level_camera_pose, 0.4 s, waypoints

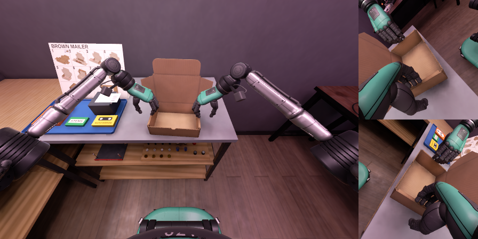R 117 394 374, 9 100 -1, -99 9 10, 40, tips 15 19 125, 21 73 125, 4 74 125, -12 75 122, -28 77 109. L -154 395 395, -9 100 2, -100 -9 3, 38, tips 15 -20 124, 21 -72 125, 4 -73 124, -12 -75 121, -27 -76 109. Base. Head 0 41. Camera 1285, 0 75 66, 100 0 0
R529599343509600499401509510040t500500500i500500500m500500500r500500500l500500500 L462599349491600502400491503038t500500500i500500500m500500500r500500500l500500500 B500500500 E500500

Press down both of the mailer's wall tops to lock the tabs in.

R530603343510599499401510510040i500502500r499500500 L461603349490599501401490503041i500496501m499497502
